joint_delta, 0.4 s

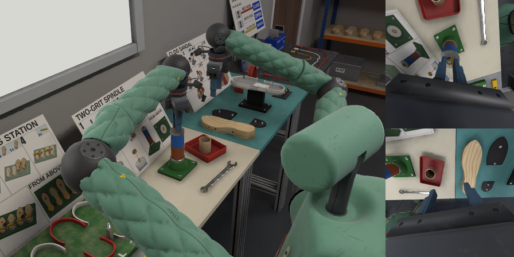R joints 32 96 -2 114 107 -115 26, 497 -625 1077, 0 0 -100, 0 -100 0, 66. L joints 111 -9 -85 84 -70 93 -45, 565 -389 1031, 0 -1 -100, -65 76 -1, 16. Torso joints 455. Camera 144 668 1681, 28 -82 -50, -94 -33 1

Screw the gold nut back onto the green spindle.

R497500503500500499500500 L462495540498458543001492
